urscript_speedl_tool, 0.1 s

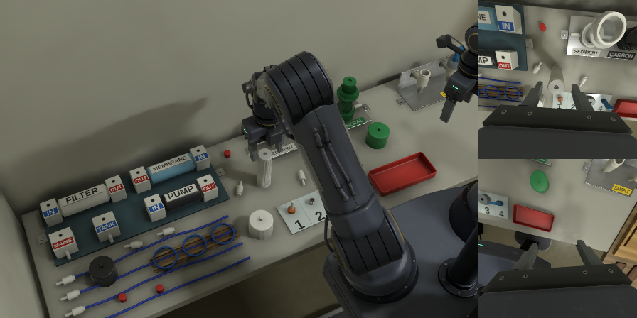R 508 1057 942, 0 100 -1, 72 0 70, 80. L 60 1146 880, 0 100 0, 91 0 41, 58. Base. Camera 1281, 0 80 60, 100 0 0

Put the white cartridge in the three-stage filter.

speedl(in_tool([0.000, 0.000, 0.000, 0.00, 0.00, 0.00]), a=5) # right
rq_move(70) # right
speedl(in_tool([0.000, -0.006, 0.075, 0.00, 0.00, 0.00]), a=5) # left
rq_move(121) # left
set_base([0.000, 0.000, 0.00])
